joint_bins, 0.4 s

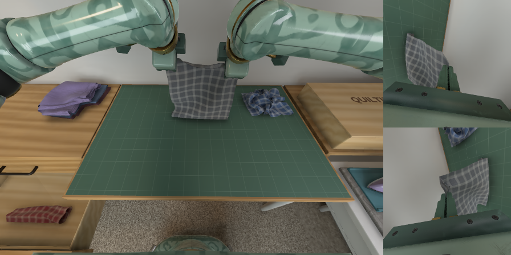R joints 110 32 -86 113 87 -109 28, 593 -110 1067, 75 -4 -66, -66 4 -75, 2. L joints 106 24 -78 107 87 -111 21, 597 55 1084, 74 -5 -67, 67 -4 74, 2. Torso joints 255. Base. Head 0 52. Camera 177 0 1283, 62 0 -78, 0 -100 0

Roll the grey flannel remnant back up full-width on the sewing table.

128 128 128 128 128 128 128 3 128 128 128 128 128 128 128 1 128 128 128 128 128 128
